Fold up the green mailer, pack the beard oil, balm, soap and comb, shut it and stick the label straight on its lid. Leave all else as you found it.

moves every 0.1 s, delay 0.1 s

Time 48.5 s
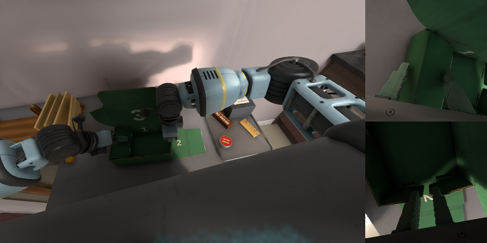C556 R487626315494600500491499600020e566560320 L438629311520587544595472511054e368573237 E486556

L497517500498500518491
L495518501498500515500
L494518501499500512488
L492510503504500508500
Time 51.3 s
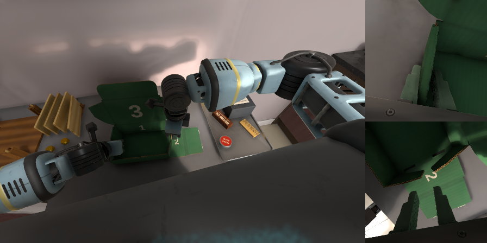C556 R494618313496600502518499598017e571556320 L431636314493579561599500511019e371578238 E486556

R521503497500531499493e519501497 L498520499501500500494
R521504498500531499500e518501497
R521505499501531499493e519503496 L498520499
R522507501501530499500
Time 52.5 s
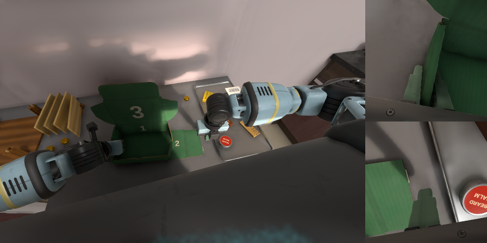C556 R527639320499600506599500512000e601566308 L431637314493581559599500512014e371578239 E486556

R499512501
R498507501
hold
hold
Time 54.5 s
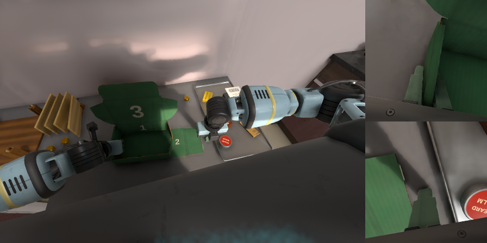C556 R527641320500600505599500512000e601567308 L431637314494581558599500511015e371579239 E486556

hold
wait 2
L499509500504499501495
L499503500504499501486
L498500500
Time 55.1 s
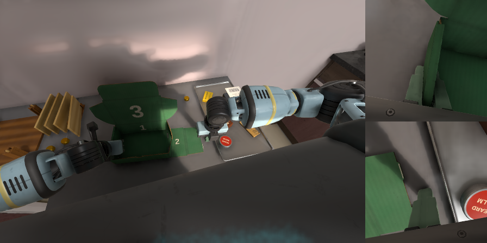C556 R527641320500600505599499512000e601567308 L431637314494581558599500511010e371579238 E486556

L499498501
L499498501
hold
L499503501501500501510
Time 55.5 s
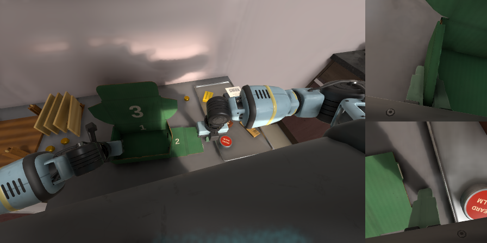C556 R527641319500600505599499512000e601567308 L431636313493579561599500511009e371579237 E486556

L499508501e501500502
L499516500
L500523498
L499523498500500501491
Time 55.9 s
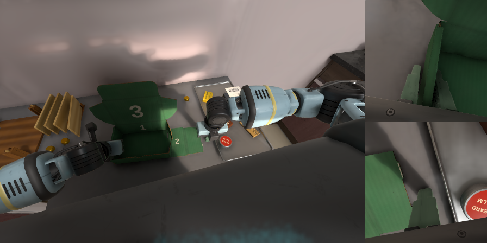C556 R527641320500600505599500512000e601567308 L431637315493579561599500511019e371579238 E486556

L499522498501500501495
hold
hold
hold
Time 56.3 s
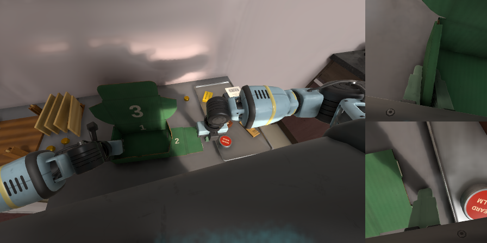C556 R527641320500600505599500512000e601567308 L431637314494581559599500510014e371579239 E486556

hold
hold
L498512502504498502500
L499505504504497502500
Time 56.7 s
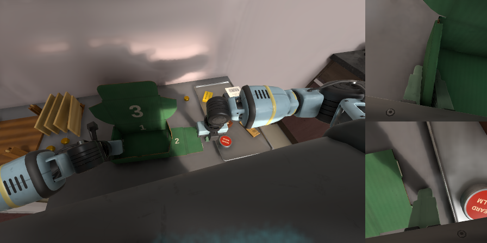C556 R527641320500600505599500512000e601567308 L431637314494581558599500510014e371578239 E486556

L499500505505497501500
L499497505505497502486
L499498504504498502500
hold
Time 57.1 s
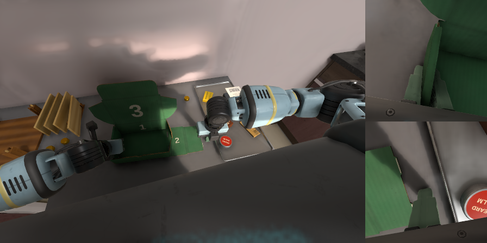C556 R527641319500600505599499512000e601567308 L432635314492580560599500513009e372579239 E486556

hold
hold
hold
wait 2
L499505501501500501507
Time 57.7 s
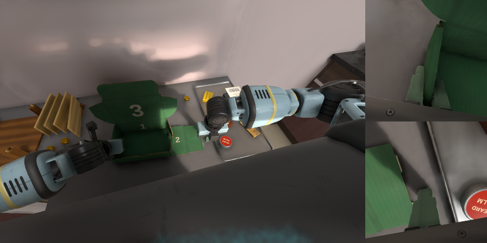C556 R527641319500600505599499512000e601567308 L432635315492579561599500513009e371579239 E486556

L499507501
L499511501
L499513500
L499516500
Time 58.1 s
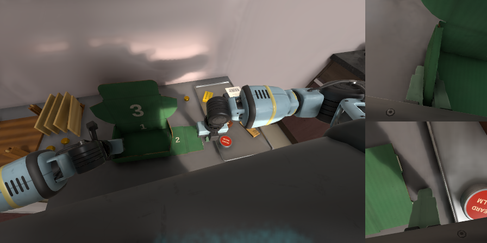C556 R527641320500600505599499512000e601567308 L432636315493579561599500513009e371579239 E486556

L499518500
L499520500
L499522500e503507501
hold
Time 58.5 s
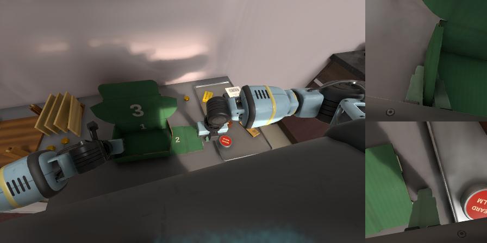C556 R527641320500600506599499512000e601567308 L431637315493579560599500513009e372580239 E486556

hold
hold
hold
hold
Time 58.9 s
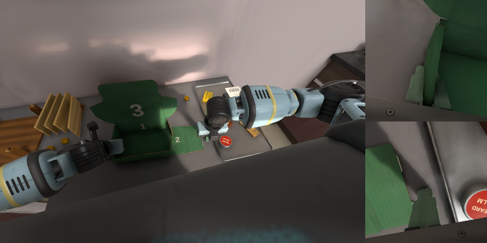C556 R527641320500600506599499512000e601567308 L431637315493580560599500513009e371579240 E486556

hold
hold
hold
hold
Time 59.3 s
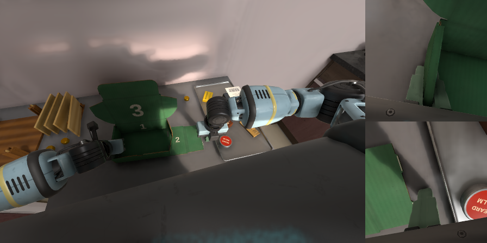C556 R527641320500600506599500512000e601567308 L431637315493580560599500513009e371579240 E486556

hold
hold
hold
hold
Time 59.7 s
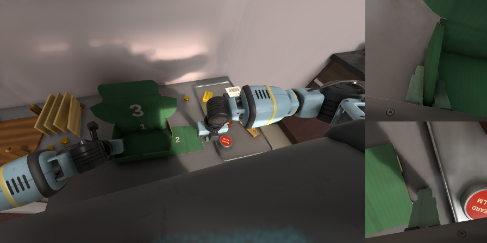C556 R527641320500600506599500512000e601567308 L431637315493580560599500513009e371579240 E486556

L499521500
L499522500
hold
L498523500502499501510
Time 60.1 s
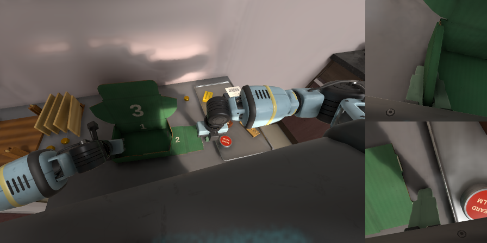C556 R527641320500600506599500512000e601567308 L431637315493580560599500513009e371579240 E486556

L498523501502499501505
hold
hold
L498521502
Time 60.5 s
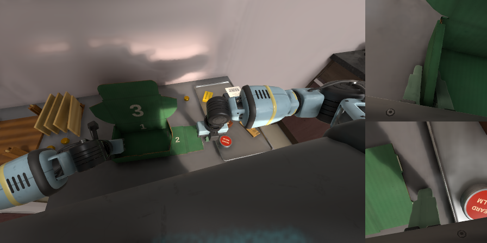C556 R527641320500600506599500512000e601567308 L431637315493581558599500513014e371579240 E486556

hold
hold
hold
hold
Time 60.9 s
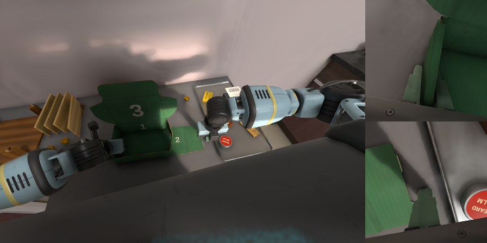C556 R527641320500600506599500512000e601567308 L432637315493581558599500513014e371579240 E486556

hold
hold
hold
hold
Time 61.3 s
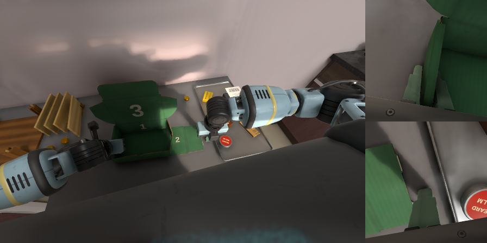C556 R527641320500600506599500512000e601567308 L432637315493581558599500512014e371579240 E486556

R497504502 L498519502505499502486
R494503507499499500500 L498511502
R489502512500498500500 L499503502
R488502513501498501500 L500502502
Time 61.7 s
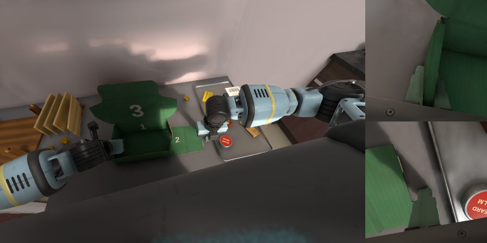C556 R526640320500600504599499513000e600567308 L431637314493581558599500513009e372579240 E486556

R491502508 L500502502
R493502504
R494502501
R496502500
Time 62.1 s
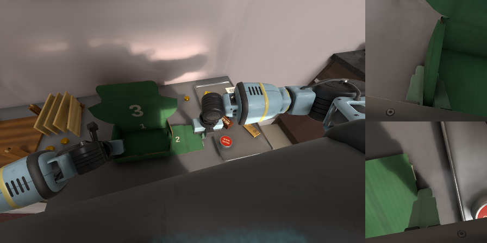C556 R523640323500600505599499514000e597567310 L432636314492580560599500513009e372579239 E486556

R496501500
R496498499
R496493499
R494487499499500505500
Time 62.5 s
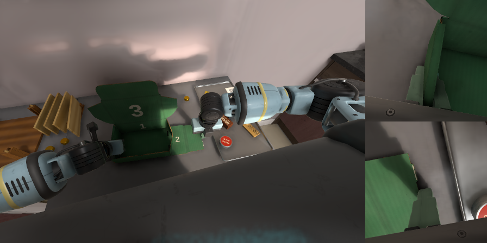C556 R523640323500600505599499514000e596567310 L432636314492580560599500513009e372579238 E486556

R492484498499500509500 L500504501
R488481498498500513500
R485481497497500516500e516493493
R483484497497500517500
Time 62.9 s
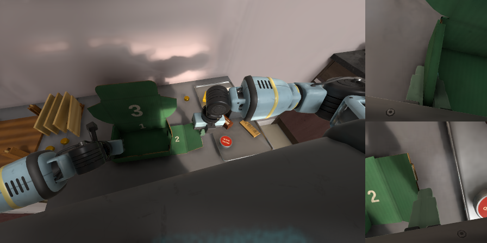C556 R520632323487599504598513514000e601565308 L431637314492580560599500513009e371579238 E486556

R482487497498499515512
R483484497499499507500
R485478497500500497528
R486476498501500493500
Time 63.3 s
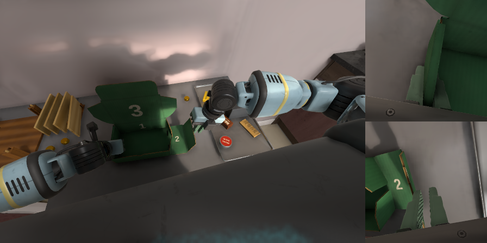C556 R513623322474597502596525514026e602563308 L431637314492580560599500513009e372579239 E486556

R486478498501500494529
R487483498501500499500
R487490498502501505528
R485497498503501511500
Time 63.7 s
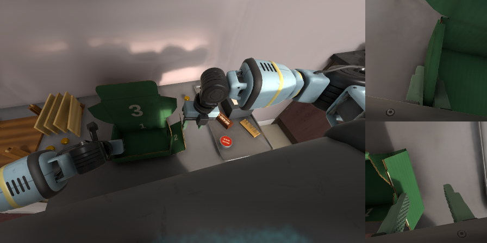C556 R507616321476597504596523514068e597560312 L431637314492580560599500514009e372579239 E486556

R482503499503502514523
R481511500503503516500
R481517501504503517505e510518490
R481521501504503517500
